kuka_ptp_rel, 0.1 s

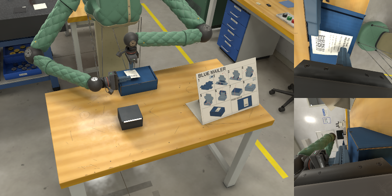R joints 15 47 -38 111 136 -47 -7, 618 -117 107, 6 100 1, 14 0 -99, 0. L joints 65 24 -85 121 68 -97 2, 538 -72 115, 0 1 -100, -100 5 0, 0. Torso joints 719. Base. Camera 1864 -551 1177, -67 30 -68, 38 92 4

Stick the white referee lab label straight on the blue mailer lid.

L: PTP_REL {A1 0.03, A2 0.23, A3 -0.66, A4 -0.12, A5 -0.26, A6 1.12, A7 -0.62}
L: GRIP(0.1)
